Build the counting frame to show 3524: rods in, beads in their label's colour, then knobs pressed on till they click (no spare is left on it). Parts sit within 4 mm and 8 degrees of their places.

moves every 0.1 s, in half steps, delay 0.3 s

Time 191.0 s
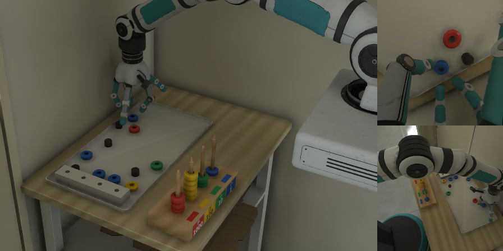C532 R465715616500600500411501546040t500472647i613463629m517523647r484523646l388464629e534600561

R502498498
hold
R502510500i502499498
R502530500
R502536500
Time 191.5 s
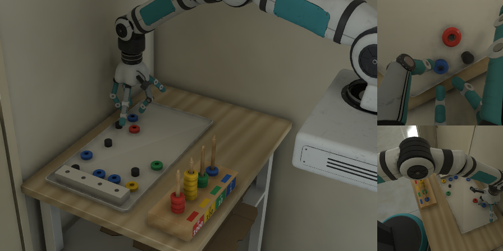C532 R465715615500600500411500546040t500472647i611464631m517523647r484523646l388464629e534600561

R502524500i501500499
R504510499
R509502495
R513498492
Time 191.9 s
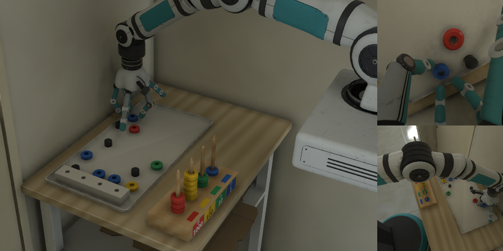C532 R465721616500600500411500546040t500472647i613463629m517523647r484523646l388464629e533605562

R515496492i502499498
R511500496
R502504500
R498508502
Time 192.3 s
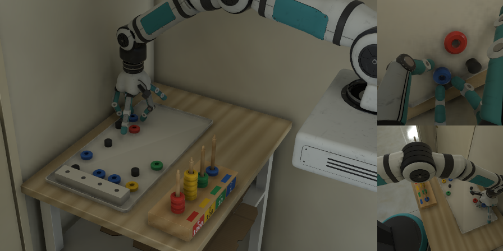C532 R466722615500600500411500546040t500472647i611464631m517523647r484523646l388464629e534603561

R498508502
R498506500
hold
hold
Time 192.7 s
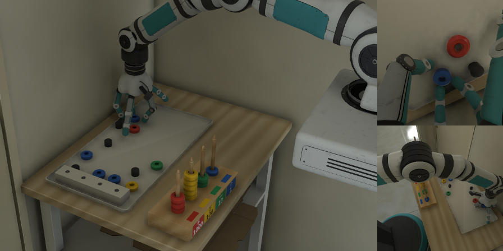C532 R467723615500600500411500546040t500472647i613463629m517523647r484523646l388464629e534604562

R502500500
hold
Rt500504500m498497500r502498500
Rt500506500m497496500r502496500
Rm497496500r502496500
Rt500504500m497496500r503496500
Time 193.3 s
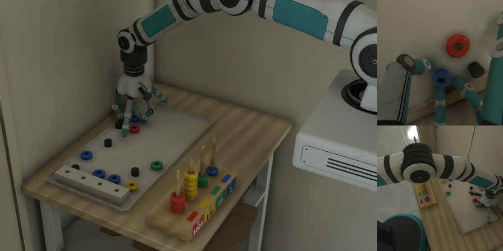C532 R466724615500600500411500546040t500472647i613463629m517523647r484523646l388464629e534605562

Rt500504498i499500501m498497499r502498499
Rt500510495i497501503m495493496r505494496l504501504
Rt500515491i494502506m492489493r507490493l506502505
Rt500515492i493503507m492489493r508489493l506502505
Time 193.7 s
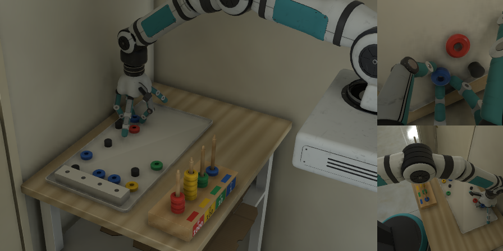C532 R467724615500600500411500546031t500477647i613463629m514519647r486519647l388464629e534605562

Ri493503506r507490494l506502505
Ri493502505m491489493r508492495l506502505
R507488493i495501504r509492495l506502504
R515472484l506502504
